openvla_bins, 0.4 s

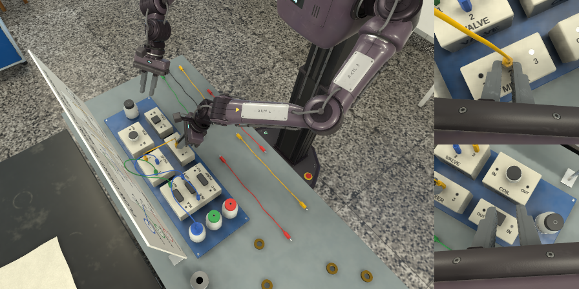R -244 -188 1095, -26 87 42, -94 -33 9, 23. L -134 -3 1137, -54 50 68, -12 -84 52, 11. Base. Camera 1046, 1 -52 -85

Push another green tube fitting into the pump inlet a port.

121 120 143 188 70 110 54 131 125 123 128 128 128 61 128 128 128
